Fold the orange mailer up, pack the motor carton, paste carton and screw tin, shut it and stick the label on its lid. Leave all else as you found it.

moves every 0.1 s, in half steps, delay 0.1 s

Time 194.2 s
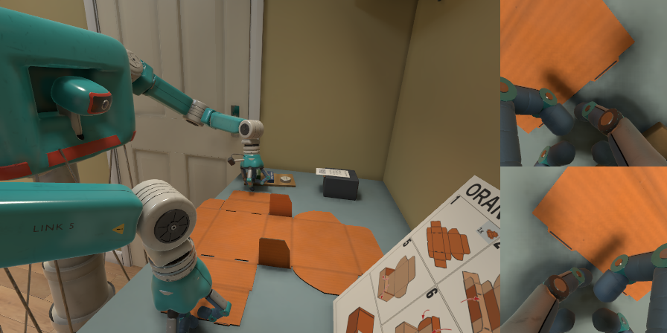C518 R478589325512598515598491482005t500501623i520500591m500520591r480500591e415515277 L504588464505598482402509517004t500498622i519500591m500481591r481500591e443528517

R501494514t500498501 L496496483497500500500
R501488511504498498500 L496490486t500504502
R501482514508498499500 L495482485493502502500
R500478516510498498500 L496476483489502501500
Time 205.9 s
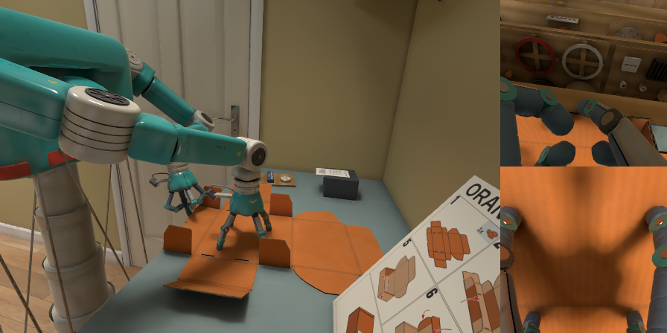C518 R498589385501600500582500557126t500427623i573500623m500573623r427500623e443514342 L458588415523596487446524581008t500502625i519500591m500481591r481500591e450538494

Rm500499500 L524460497t500497498
Ri499500500 L529458494t500494496
Rm500499501r502500501 L536458492t500493496
L541462493t500489494
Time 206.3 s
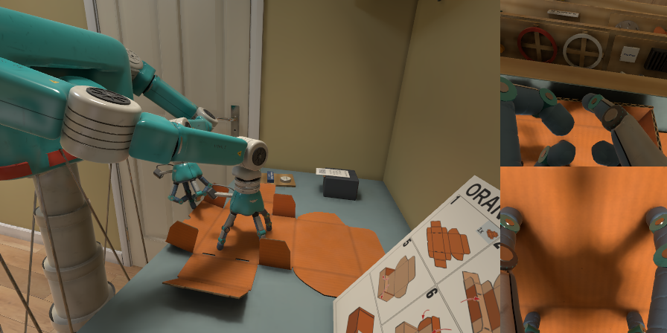C518 R498588385500600500582500557126t500428624i573500623m500573622r427500623e443514343 L462581415523596487446524581014t500508627i519500591m500481591r481500591e454534493

Ri499500501m500500501 L545466491t500488493
L546474490t500487493
Rm500499501 L531482492t500487493
L498492499t500488494
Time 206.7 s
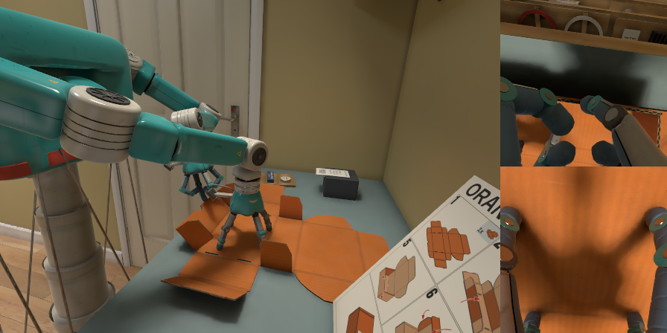C518 R498589385500600500582500557126t500427623i572500623m500574623r427500623e443514343 L471574413523597487446523581010t500504625i519500591m500481591r481500591e457530492

R498492499m500498501 L469496502t500491495
R496466499t500501500m500498501r502500501 L449490506t500492495
R497454500e513474476 L451490508t500502501
R498470499i501500500r499500500 L475494505t500505504
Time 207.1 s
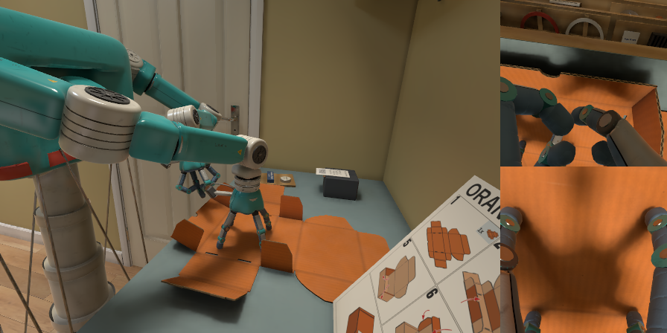C518 R498586384500600500582500557126t500428624i572500623m500573623r428500623e444513340 L466573414524596487446524580000t500494619i519500591m500481591r481500591e457530492

R498490499t500499500m500500499 Lt500506504
hold
Lt500502501
R500502500500506500500m500501500 L493498499
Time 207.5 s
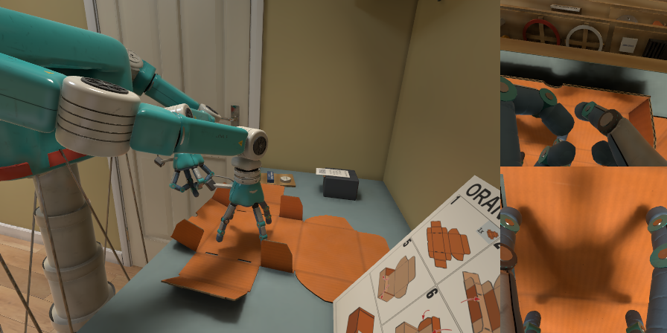C518 R498583384500600500582500557126t500427623i573500623m500572623r427500623e445510338 L463573414523596487446524580005t500499623i519500591m500481591r481500591e456531493

R504518501500518500500 L484500497501500498500
R504528501500520500500 L476502495503500500500
R502530501500512500500 L473502495503500500500
R500522500 L474504496504500498500
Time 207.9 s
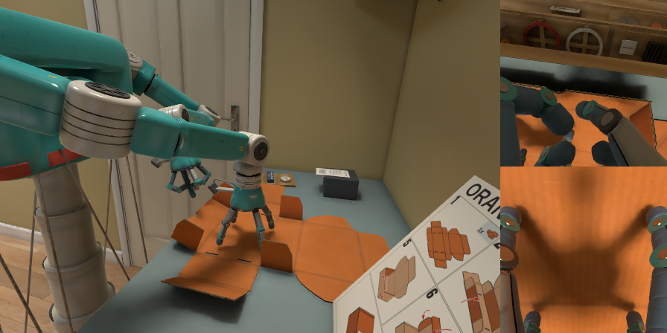C518 R499586384500600500587500549126t500427623i573500623m500573623r427500623e444512342 L460573414524596488446523581005t500500623i519500591m500481591r481500591e456532491

R500510500 L474504496
R497506500500498500500t500501500r501500500 L477506493503498500500
R493506499500496500500i499500500 L481510494
R487506499500492500500 L485516495503500500500
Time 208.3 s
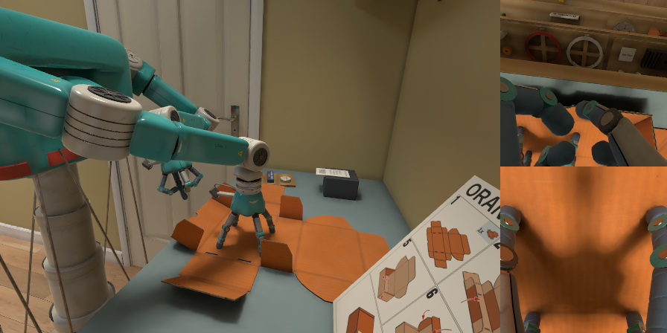C518 R499589384500600500588500548126t500426623i574500623m500573623r426500623e443514344 L455575413525596490446522581005t500500623i519500591m500481591r481500591e455535488

R483506501500490500500r502500500 L490518499
R482506500500488500500i499500500 L496522499
R482506500500490500500i499500500r503500501 L500522500
R483506498500492500500 L500522500e497502503
